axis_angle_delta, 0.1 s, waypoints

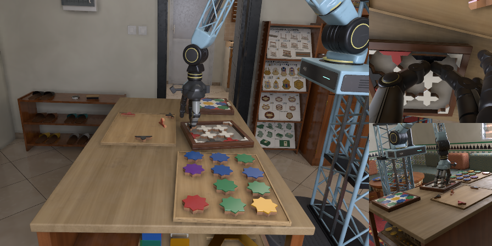R 648 37 62, -1 0 -100, 21 -98 0, 0, tips 0 -12 176, 30 94 177, 0 9 178, -30 100 175. Base. Camera 680 1173 466, 0 -94 -34, -100 -2 4

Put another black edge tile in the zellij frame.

position: 0.0 0.0 -1.4; rotation: 0.59 -0.57 -0.57 0.1; thumb: 0.0 0.8 -0.3; index: 0.0 0.1 -0.1; middle: 0.0 -1.3 -0.5; ring: 0.0 0.0 0.0
base: 0.0 0.0 0.0
